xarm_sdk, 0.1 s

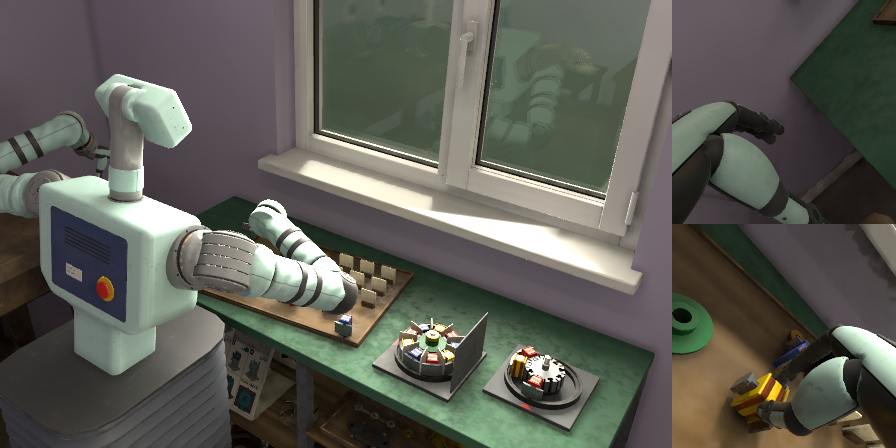R 511 -46 816, 0 0 -100, 100 -5 0, 8, tips 13 24 104, 13 53 105, 5 37 57. L 357 458 969, 0 0 -100, -100 0 0, 81, tips 13 10 103, 18 -89 104, 3 -90 105. Base. Camera -666 -1014 1782, 71 50 -49, 58 -81 1
right.set_servo_cartesian([510.6, -46.3, 816.5, 179.8, 0.1, 87.2])
right.set_gripper_position(87)
right.move_thumb(12.8, 23.7, 104.2)
right.move_index(12.8, 52.5, 105.1)
right.move_middle(5.2, 36.6, 57.0)
left.set_servo_cartesian([356.6, 458.4, 969.3, 179.8, 0.0, -90.0])
left.set_gripper_position(850)
left.move_thumb(12.7, 10.3, 103.3)
left.move_index(17.8, -89.0, 104.3)
left.move_middle(3.5, -89.5, 105.3)
base.move(0.0, 0.0, 0.0)

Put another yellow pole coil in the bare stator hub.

right.set_servo_cartesian([510.8, -46.6, 816.8, 179.8, 0.1, 87.2])
right.set_gripper_position(0)
right.move_thumb(15.1, 49.8, 94.1)
right.move_index(18.2, 27.3, 93.3)
right.move_middle(5.2, 36.6, 54.1)
left.set_servo_cartesian([356.8, 458.4, 969.3, 179.8, 0.1, -90.0])
